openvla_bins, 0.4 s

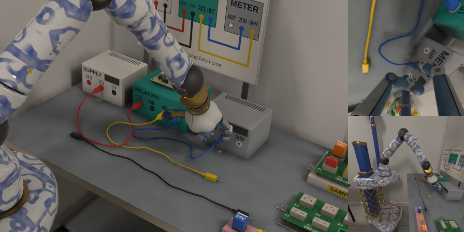R 100 59 1429, 28 55 79, 60 -74 31, 33, tips 0 27 108, 20 11 146, -20 11 146. Base. Camera 863, 6 -85 -53

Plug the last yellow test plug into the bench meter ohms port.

121 127 101 109 196 194 59 128 128 128 128 128 128 128 128 128 128 128 128
